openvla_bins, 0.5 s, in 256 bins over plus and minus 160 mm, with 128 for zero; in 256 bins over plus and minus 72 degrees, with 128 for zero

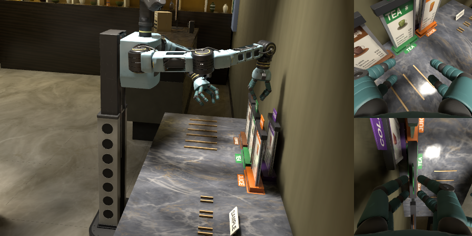R 374 -100 1698, -7 93 35, -99 -10 8, 16, tips 19 -16 131, 19 16 131, -19 16 131, -19 -16 132. L 168 -82 1860, 43 87 -25, -75 19 -63, 63, tips 18 40 124, 19 -40 124, -19 -40 123, -19 40 124. Base. Camera 782, 5 -94 -34

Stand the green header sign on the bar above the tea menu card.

74 97 123 123 121 125 135 128 111 128 128 145 129 128 145 128 128 111 128 128 128 128 128 128 128 143 128 128 128 128 128 128 128 128 128 128 128 128 128 128 128
